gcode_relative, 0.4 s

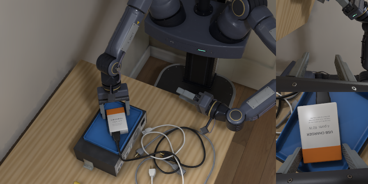R 633 -142 109, 24 15 -96, 53 -85 0, 82. L 486 69 154, -21 -98 -4, 34 -11 94, 53. Camera 1362 299 1391, -54 -25 -81, -38 92 -3

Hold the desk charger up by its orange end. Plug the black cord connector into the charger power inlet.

T1 G91 G1 X-0.1 Y-0.3 Z16.2
